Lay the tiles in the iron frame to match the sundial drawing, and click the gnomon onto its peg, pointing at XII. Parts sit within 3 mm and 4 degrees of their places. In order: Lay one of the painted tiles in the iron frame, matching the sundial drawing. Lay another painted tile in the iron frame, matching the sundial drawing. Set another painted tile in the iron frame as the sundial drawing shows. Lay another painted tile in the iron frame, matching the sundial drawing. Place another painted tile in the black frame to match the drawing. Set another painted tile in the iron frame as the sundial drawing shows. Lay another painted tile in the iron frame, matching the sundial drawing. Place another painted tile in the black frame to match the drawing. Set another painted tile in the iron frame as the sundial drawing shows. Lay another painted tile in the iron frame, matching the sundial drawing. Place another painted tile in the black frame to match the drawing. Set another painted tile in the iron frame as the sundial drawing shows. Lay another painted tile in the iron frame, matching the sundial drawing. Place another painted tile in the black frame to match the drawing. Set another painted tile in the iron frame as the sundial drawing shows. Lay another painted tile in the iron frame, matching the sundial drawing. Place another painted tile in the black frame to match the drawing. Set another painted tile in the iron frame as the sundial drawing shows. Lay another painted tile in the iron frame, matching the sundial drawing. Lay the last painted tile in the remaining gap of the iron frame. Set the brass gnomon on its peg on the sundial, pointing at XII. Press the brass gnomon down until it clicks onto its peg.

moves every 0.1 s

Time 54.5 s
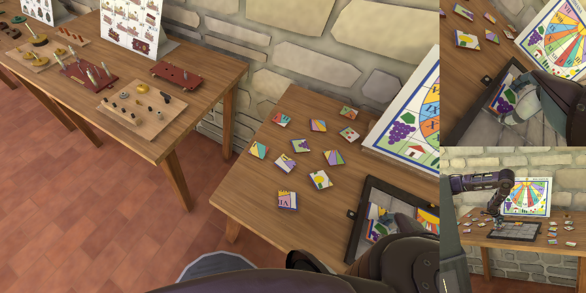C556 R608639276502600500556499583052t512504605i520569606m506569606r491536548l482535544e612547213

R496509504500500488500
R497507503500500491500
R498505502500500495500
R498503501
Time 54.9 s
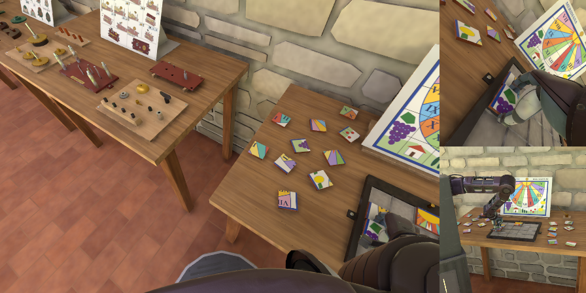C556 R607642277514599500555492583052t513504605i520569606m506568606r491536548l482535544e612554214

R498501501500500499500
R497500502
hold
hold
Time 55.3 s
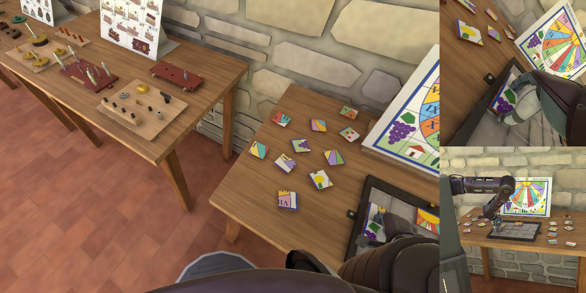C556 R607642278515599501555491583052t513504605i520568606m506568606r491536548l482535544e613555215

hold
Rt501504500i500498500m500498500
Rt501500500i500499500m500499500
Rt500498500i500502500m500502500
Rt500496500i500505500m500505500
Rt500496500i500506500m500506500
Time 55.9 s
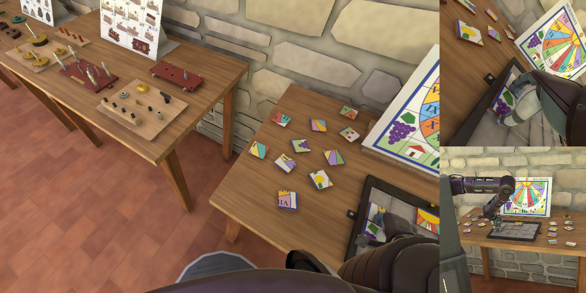C556 R607642278515599501555491583059t513500604i520571606m506571606r491536548l482535544e613555215

Rt500498500m500504500
Rt500502500i500505500m500505500r500500501l500499503
Rm500504499r501497503
R499497500r501497504
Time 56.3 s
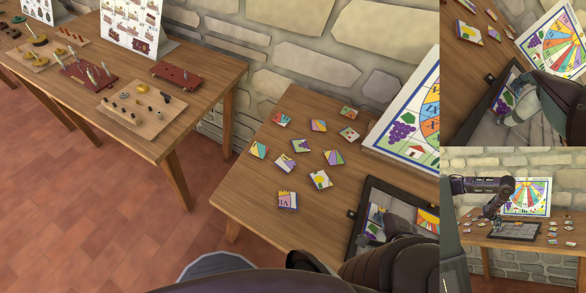C556 R607642278515599500555491583064t513501604i520577606m506577606r492534550l482534546e613555215

R499493500
R499490501r500500502l500500501
R499490501r500500502l500500501
R499493501r499501503l500499503
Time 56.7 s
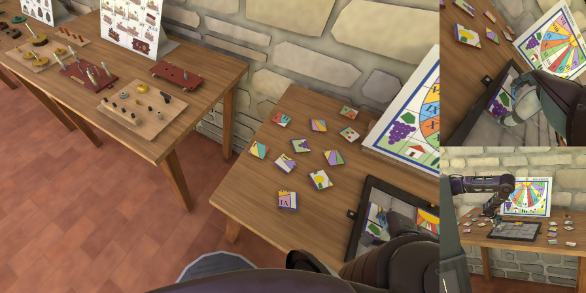C556 R607639278515599500555491583064t513501604i520577606m506578605r492533553l482534547e612552214

R499496501m500499500
hold
hold
hold
R496497506500499501500t500494500i500506500m500506500
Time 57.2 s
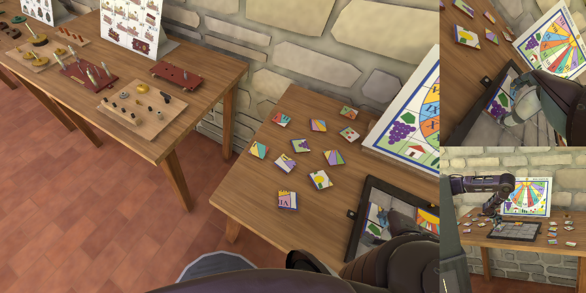C556 R607638278515599500555491583063t513501604i520577606m506577605r491534555l482533550e612552213

R493493514500497503500
R489490526500493505500
R485489535499490506500
R482491544499488507500
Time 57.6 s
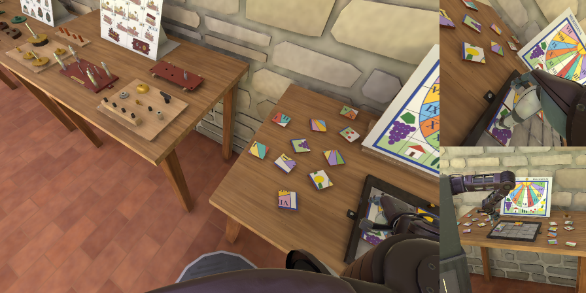C556 R603635288508600501547495588075t513495604i520583606m506583605r491534555l482533550e615550220

R479493551498487508500
R477496554499486506500
R476497554499486504500
R476499553500486502500
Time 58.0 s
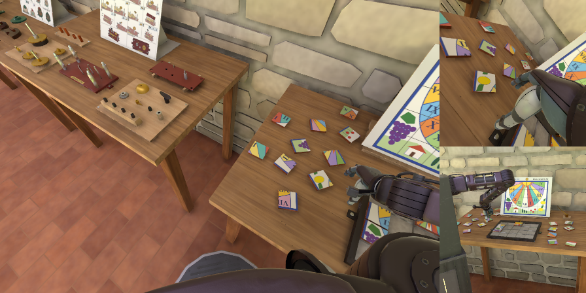C556 R594633308501600500531500595075t513495604i520583606m506583605r491534555l482533550e619550237

R476499554500486501500
R476500553500486500500
R476499554500485500500
R477500553501486500500
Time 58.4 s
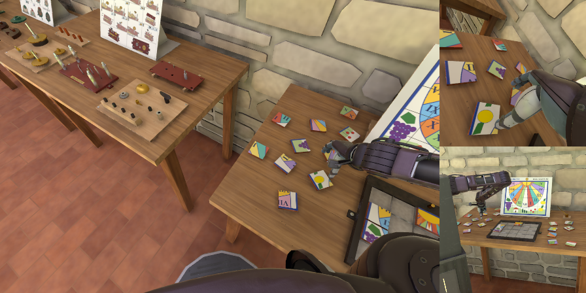C556 R586633328500600499512501599075t513495604i520583606m506583605r491534555l482533550e618554256

R477500553501486500500
R479503548501487500500
R480506543501488500500
R485509532501491500500
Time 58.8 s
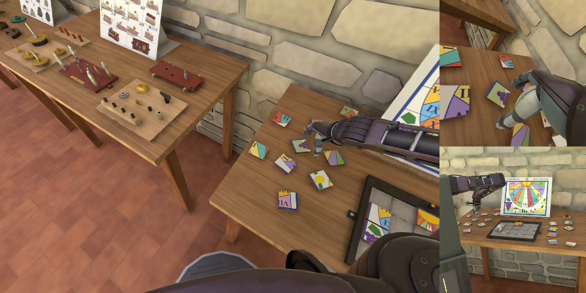C556 R579635344500600500497500600075t513495604i520583606m506583605r491534555l482533550e614559272

R489509523501494500500e489505525
R494508513500497500500
R496505507500498500500
R498503502
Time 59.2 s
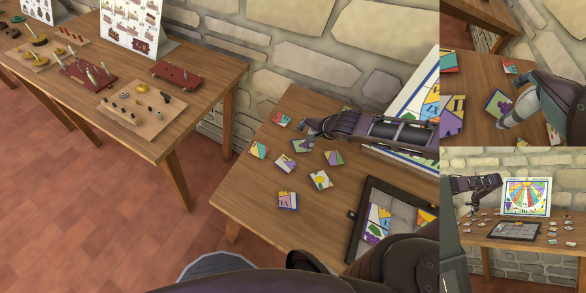C556 R576638351499600500491500600075t513495604i520583606m506583605r491534555l482533550e611560279

hold
hold
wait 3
R500499498
hold
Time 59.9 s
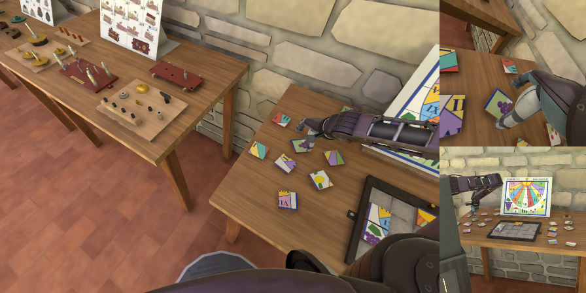C556 R576638351500600500491500600075t513495604i520583606m506583605r491534555l482533550e611560279

hold
hold
R499509499t500506500i500496500m500495500
R499517498501500500500
R499521498i500496500m500495500
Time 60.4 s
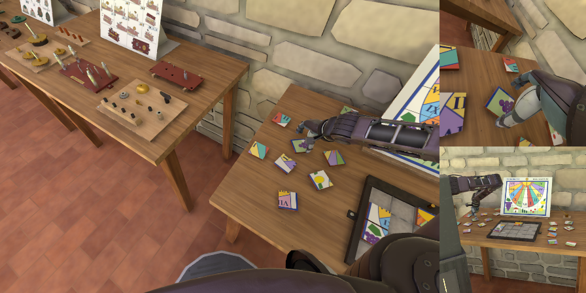C556 R576641350500600500490500600068t513500605i520580606m506580605r491534555l482533550e610561280

R499517499t500505500i500497500m500495500
R499512499501500499500t500505500i500496500m500495500
R499507499t500505500m500495500
R499503499t500505500i500497500m500495500
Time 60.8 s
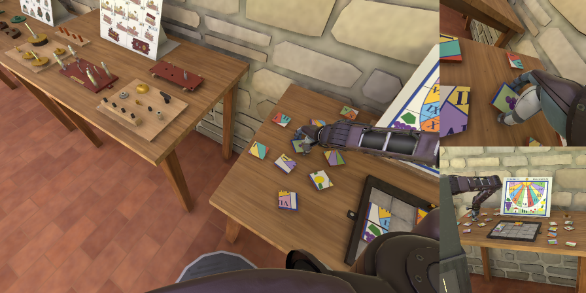C556 R576647350500600501490499600058t513505604i520576606m506574605r491534555l482533550e609564281

Rt500505500i500497500m500495500
R499500500i500496500m499500500
Rt500499500
Ri500496500
Rt500503500i500500499m500498500
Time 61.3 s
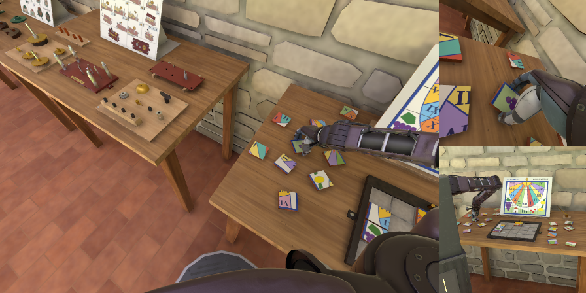C556 R576647350500600501491499600055t513505604i520572606m505573605r491534555l482533550e609564281

Rt500510500i500498500m500496500r500500499l501500499
Rt501515499i500497500m500494499r500500497l501500498
Ri499495500m500494499
Ri499494500m500492499l501500498
Ri499493500r500500498l501500498
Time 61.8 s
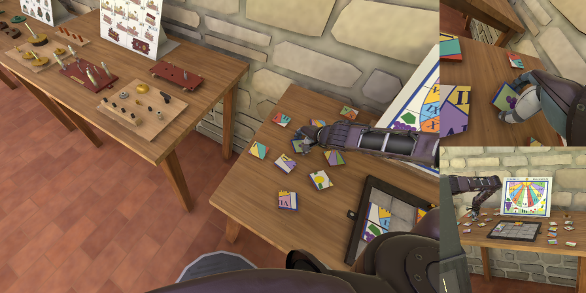C556 R576647350500600501491499600052t513509605i520573605m505573605r491534552l482533547e609564281

R499495499t500510499i500494500m500493499r500500498
R499487499i500495500r500500498l500500498
R500478496500499500500t500509499m500494499r500500498l500500498
R502472490499498500500i500496500r500500498
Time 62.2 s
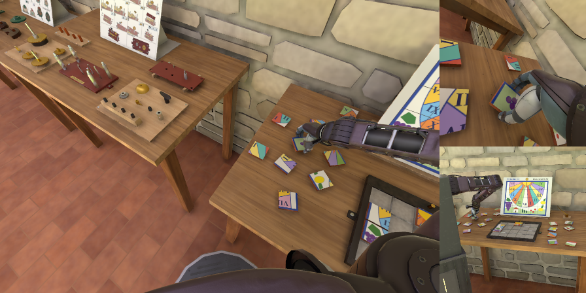C556 R577642349500600501490499599052t513508604i520572605m505572605r492533550l482533545e610562279

R505472480499495500500m500495500r500501498l500501498
R508476470499491500500t500509500
R510483459500488500500
R512491451500485501500i500497500r500501499l500501500
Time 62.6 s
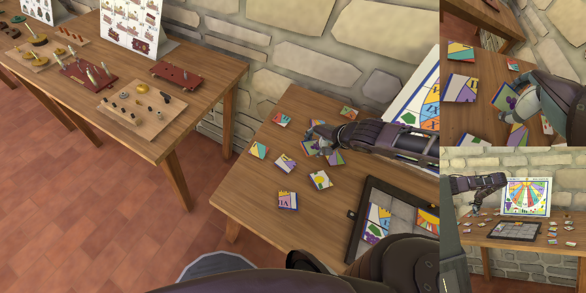C556 R580634338501600501478499598052t513508605i520572605m505572605r492534549l482534544e616557268

R514497445499484500500
R514500443499483500500r500501499
R514500443499484500500r500501500e505484452
R514500443499483501500
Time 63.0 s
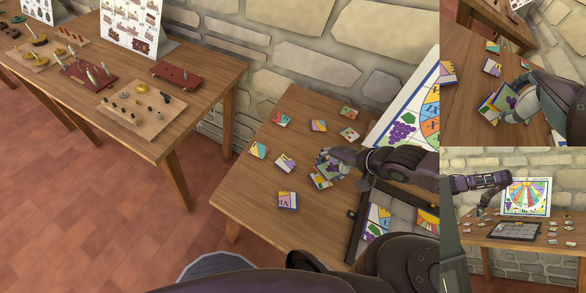C556 R585633319500600500460500592052t513508605i520573605m505572605r492535548l482535544e619552249

R513500446500484501500t500508499
R514501450500485500500e497479467
R513501453500486499500e495497458
R513500451499486499500e492509445
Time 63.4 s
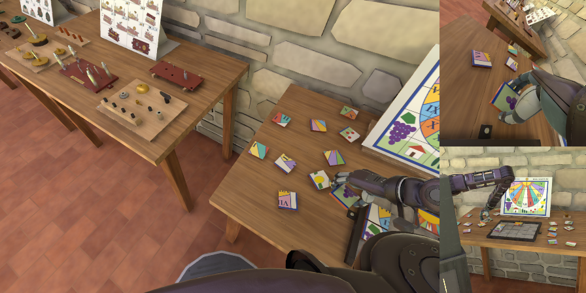C556 R591633297501600500441500581052t513508604i520573605m505572605r492536548l482535544e618544235

R512500447499484500500
R513500444500483501500
R512502446500483501500
R512504451500485500500
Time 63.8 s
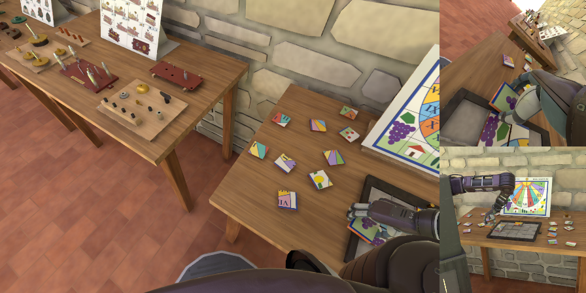C556 R595633280500600501427499569052t513508604i520573605m505572605r492536548l482535544e612550213

R511508457499487500500
R509510467499490500500
R506510477499493500500
R504508486499495499500
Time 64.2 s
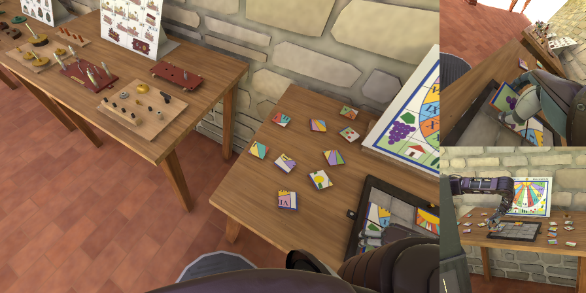C556 R599637265499600501418499557052t513508604i520573605m505572605r492536548l482535544e607553204

R502506494
R500503498
hold
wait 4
R499500502
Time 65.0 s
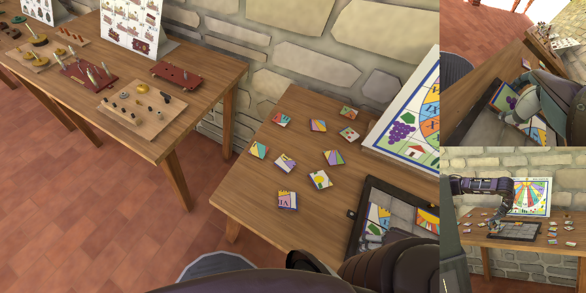C556 R599638264500600500417500556052t513508604i520573605m505572605r492536548l482535544e606554203

hold
hold
hold
R498504501502499497500
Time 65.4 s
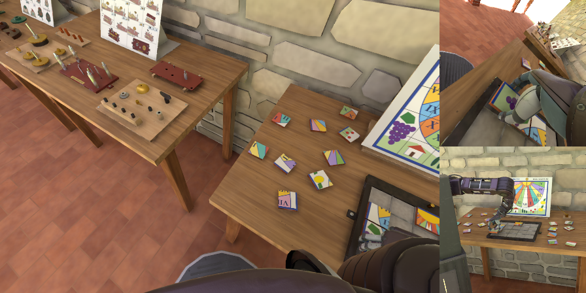C556 R599639264500600500417500556052t513508604i520573605m505572605r492536548l482535544e607554204

R497508501504499495500
R497509501504499495500
R497508501503499496500
R498505501
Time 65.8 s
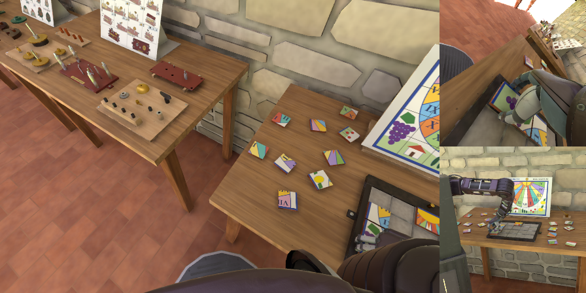C556 R599642265506600505416502555052t513508604i520573605m505572605r492536548l482535544e606555203

R498503501501500499500
R498501500
R497500500
hold
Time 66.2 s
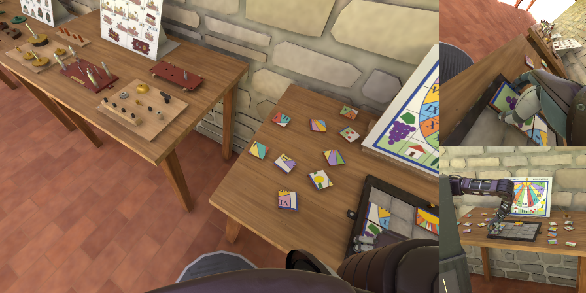C556 R599643264506600506416502555052t513508604i520573605m505572605r492536548l482535544e606556202

hold
hold
Rt501506500i499497500m500496499
Rt500502500i500499500m500499500
Rt500499500i500501500m500501500
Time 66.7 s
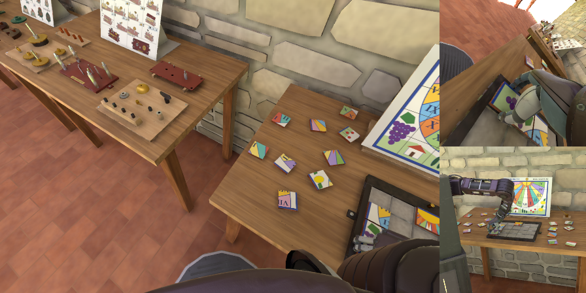C556 R599643264506600506416502555053t513507604i520573605m505572605r492536548l482535544e606556202

Rt500497500i500504500m500504500
Rt500495500i500506500m500505500
Rt500494500m500505500r500499503l500499503
Rt500496500i500501500m500502500r500499504
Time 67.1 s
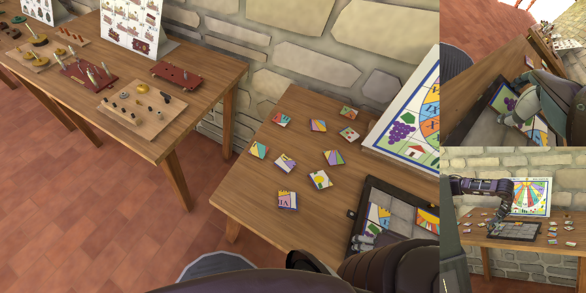C556 R599643264506600506416502555064t513502604i520578605m505578605r492535550l482534545e606556202

Rr500499503
hold
R499495500r500500502l500500501e501494501
R498491500t500501500l500500501e502489502
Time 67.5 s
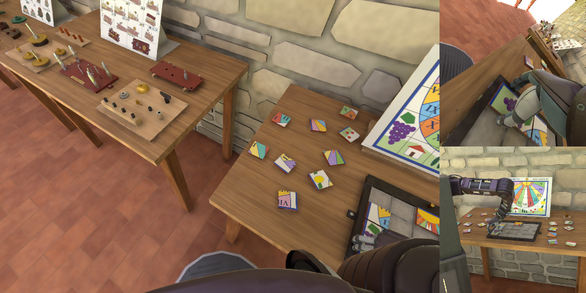C556 R599642264507600506416502555064t513501604i520577605m505578605r492534552l482534547e606555202

R498489501l500500501
R498491501r500500502l500500501e501490502
R499494501r500499502l501499503e501494502
Re501495501
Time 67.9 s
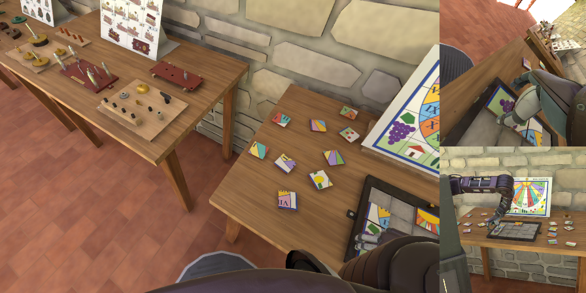C556 R598639264507600506416502555063t513501604i520577605m505578605r492534555l482533549e606551203

Rl501500501
hold
hold
R495497506t500494500i500506500m500506500
R491493512499500501500l500500501
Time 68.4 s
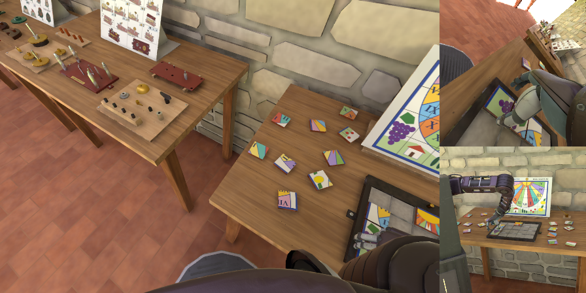C556 R598638265506600506416502555069t513499604i520580605m505580606r492533555l482533550e607550204

R483490523498500502500
R477489532497500503500
R471490540497500504500
R467492544497500504500
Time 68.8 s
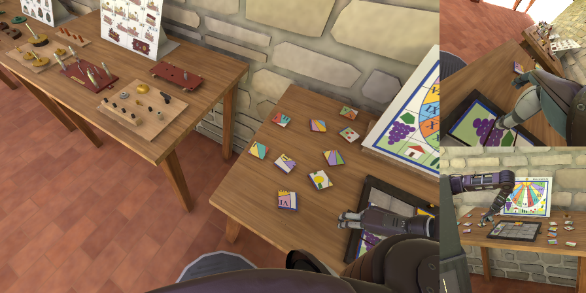C556 R589635277502600502416501555075t513495604i520583605m505583605r492533555l482533550e612548214

R465495547
R465498547498499501500
R464499548499500501500
R464499547
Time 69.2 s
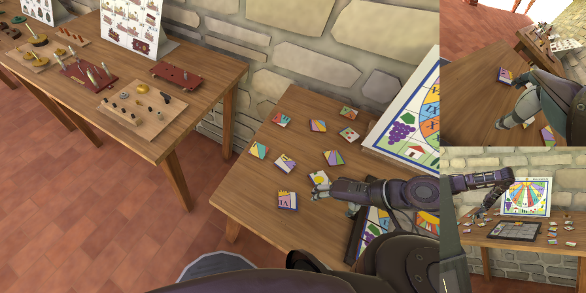C556 R576634295500600499416501554075t513495604i520583605m505583605r492533555l482533550e618548236

R463499547
R464499546501500500500
R464500546
R465500546
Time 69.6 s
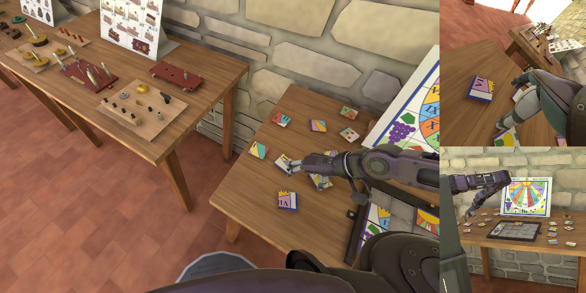C556 R563634313500600500416500554075t513495604i520583605m505583605r492533555l482533550e618553256

R465500546500500500500
R465499546
R464499547
R465501545
